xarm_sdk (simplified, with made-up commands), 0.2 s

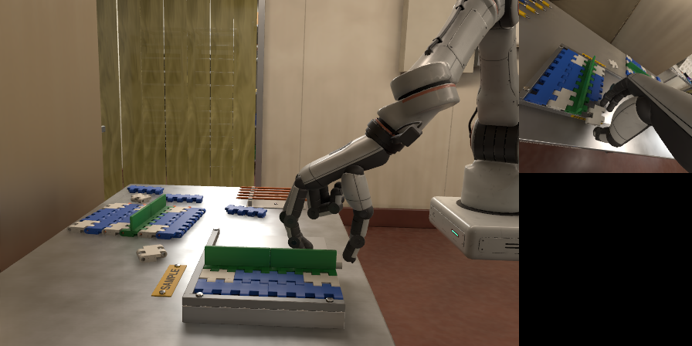R 525 454 46, 0 0 -100, 97 -25 0, 54, tips 21 28 177, 34 105 178, 8 100 177, -14 59 83, -31 57 76. Base. Camera 605 1213 315, 4 -98 -19, -100 -5 2
arm.set_servo_cartesian([525.5, 454.5, 46.1, 179.8, 0.2, 75.3])
arm.set_gripper_position(334)
arm.move_thumb(20.5, 27.7, 176.9)
arm.move_index(33.7, 105.1, 178.5)
arm.move_middle(8.3, 99.9, 176.8)
arm.move_ring(-13.9, 59.4, 83.4)
arm.move_little(-30.8, 57.3, 75.8)
base.move(0.0, 0.0, 0.0)

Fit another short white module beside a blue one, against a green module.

arm.set_gripper_position(341)
arm.move_thumb(21.4, 28.1, 176.9)
arm.move_index(33.7, 104.4, 178.0)
arm.move_middle(9.3, 103.9, 177.8)
arm.move_ring(-13.9, 57.6, 89.4)
arm.move_little(-30.0, 56.5, 81.0)
base.move(-0.1, -0.1, 0.0)
